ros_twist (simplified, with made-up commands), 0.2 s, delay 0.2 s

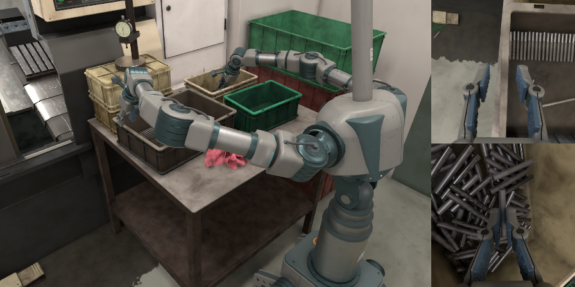R 830 -173 787, 51 0 -86, 85 -18 50, 6. L 714 403 880, 46 3 -89, 6 -100 0, 36. Base. Camera -307 905 1526, 61 -56 -56, -67 -74 1

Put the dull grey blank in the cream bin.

right_twist: {linear: {x: 0.000, y: 0.000, z: 0.000}, angular: {x: 0.00, y: 0.00, z: 0.00}}
right_gripper: {position: 0.035}
left_twist: {linear: {x: 0.000, y: 0.000, z: 0.000}, angular: {x: 0.00, y: 0.00, z: 0.00}}
left_gripper: {position: 0.036}
cmd_vel: {linear: {x: 0.000, y: 0.000}, angular: {z: 0.00}}
